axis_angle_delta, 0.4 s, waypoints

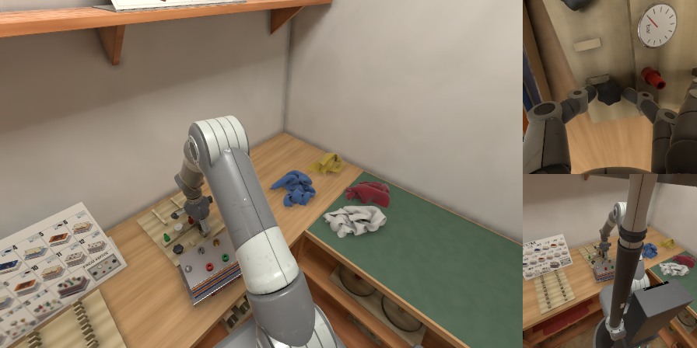R 636 -10 907, 2 0 -100, 100 -2 2, 42, tips 0 -34 176, 30 121 160, 0 31 178, -30 125 157. Base. Head -35 41. Camera 9 109 1719, 62 -43 -66, -57 -82 0

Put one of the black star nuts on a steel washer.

position: 0.1 0.0 0.0; gripper: 2.0; thumb: 0.0 0.5 0.0; index: 0.0 0.4 -0.3; middle: 0.0 -0.9 0.0; ring: 0.0 0.0 0.0
head: 0.1 0.0
